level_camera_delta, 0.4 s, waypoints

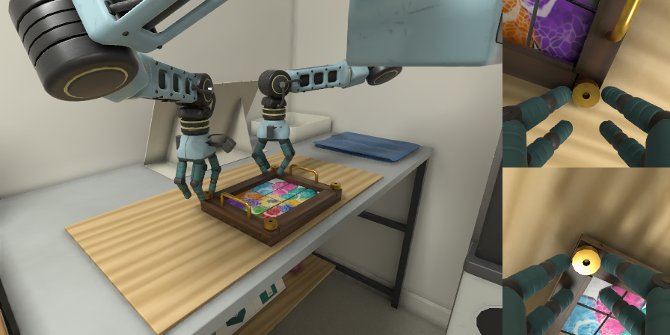R 58 276 763, 0 100 0, 96 0 -28, 26, tips 19 -21 131, 19 21 131, -19 21 131, -19 -21 131. L -119 276 616, 0 100 0, -39 0 -92, 26, tips 19 21 131, 19 -21 131, -19 -21 131, -19 21 131. Base. Camera 332, 0 34 94, 100 1 0

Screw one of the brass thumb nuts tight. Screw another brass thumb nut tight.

R500502500500500500492t500504500i500496500m500496500r500504500 L500500501500500500480t500495500i500504500m500505500r500495500 B500500500
